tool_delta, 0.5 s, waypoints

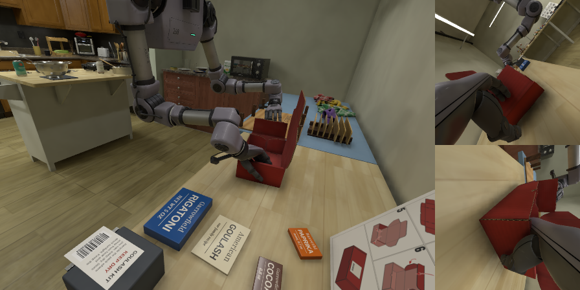R 183 395 576, 60 74 -29, 36 7 93, 6, tips 15 40 123, 22 61 125, 5 60 125, -12 59 122, -31 60 109. L 281 328 896, 3 84 -55, 43 48 76, 60, tips 15 -9 124, 24 -84 126, 5 -84 125, -14 -84 121, -36 -85 110. Base. Camera 1241, 3 44 90, 100 -7 0

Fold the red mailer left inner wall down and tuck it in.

R506501503499499500494t503511496i500498499m500498500r500498500l501500500 L494420563498500500485t501486499i500508500m500503500r500503500l501503500 B500500500
